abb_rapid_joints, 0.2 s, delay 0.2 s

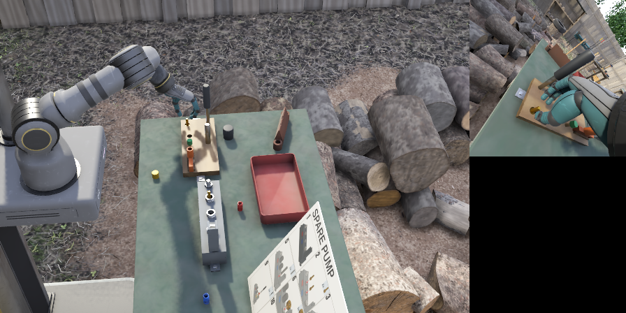R joints -13 65 56 98 79 -74 -54, 398 337 60, -1 0 -100, 97 -25 -1, 24, tips 13 21 105, 21 57 105, 6 58 105. Torso joints 580. Base. Camera 453 -1074 1194, 5 73 -68, 100 -8 -1
MoveAbsJ [-13.2,65.4,56.0,98.3,78.5,-73.8,-53.5], vmax, fine, tool0;
g_MoveTo 23.9;
Set_thumb [12.6,21.0,104.6];
Set_index [20.6,57.1,105.0];
Set_middle [5.8,57.7,104.9];
Set_torso [579.6];
Set_base [0.0,0.0,0.0];

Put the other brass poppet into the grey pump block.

MoveAbsJ [-13.7,66.7,54.8,97.7,77.3,-73.1,-52.7], vmax, fine, tool0;
g_MoveTo 14.1;
Set_thumb [12.6,27.0,104.6];
Set_index [19.6,53.1,105.0];
Set_middle [5.8,53.7,104.9];
Set_base [-0.1,-0.1,0.0];
